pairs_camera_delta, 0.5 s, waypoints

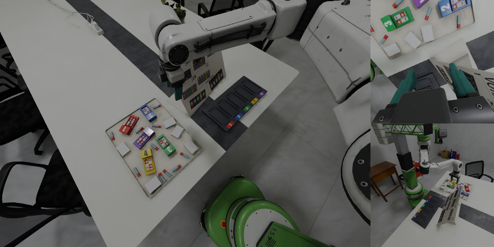R -45 -136 506, 0 42 91, -48 -80 37, 68. Base. Head -42 65. Camera 658, 0 -42 -91

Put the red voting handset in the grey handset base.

position x=-182 y=+69 z=+39 rotation rx=+0.2 ry=-11.3 rz=-23.5 | base forward=+0 left=+0 turn_left=+0.0 | head pan=+0.0 tilt=-0.1
